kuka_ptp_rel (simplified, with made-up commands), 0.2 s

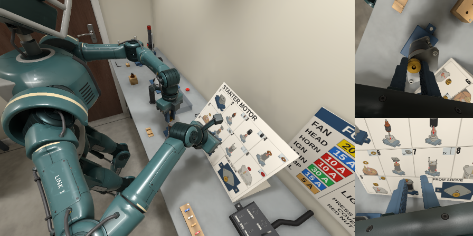R joints 48 76 -46 116 -119 50 29, 533 -330 198, 75 19 -64, 24 -97 -1, 24. L joints 91 -9 -88 71 -90 91 -166, 424 -132 151, 0 -1 -100, 92 40 0, 21. Torso joints 412. Base. Camera 252 -613 673, 28 64 -71, 93 -37 3

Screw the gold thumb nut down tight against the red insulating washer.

L: PTP_REL {A1 -0.12, A2 0.14, A3 0.15, A4 -0.04, A5 0.14, A6 -0.07, A7 -0.36}
L: GRIP(36.5)
